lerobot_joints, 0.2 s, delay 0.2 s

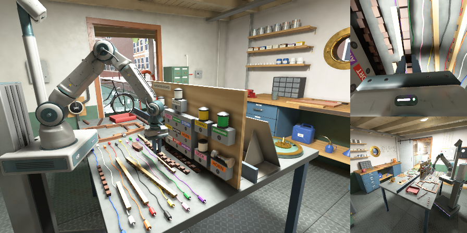R joints -14 40 -20 109 22 36 43, 545 -13 944, -1 0 -100, -89 -46 0, 15. Torso joints 612. Base. Camera 590 -873 1348, 6 97 -25, 100 -7 -2
{"j1.pos": -14.0, "j2.pos": 39.6, "j3.pos": -20.0, "j4.pos": 108.8, "j5.pos": 22.0, "j6.pos": 35.7, "j7.pos": 42.9, "grip.pos": 14, "t1.pos": 611.6, "forward.pos": 0.0, "left.pos": 0.0, "turn_left.pos": 0.0}

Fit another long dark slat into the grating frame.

{"j1.pos": -29.0, "j2.pos": 36.6, "j3.pos": -20.5, "j4.pos": 114.2, "j5.pos": 22.4, "j6.pos": 33.6, "j7.pos": 56.1, "grip.pos": 0, "t1.pos": 611.5, "forward.pos": 0.0, "left.pos": 0.0, "turn_left.pos": 0.0}
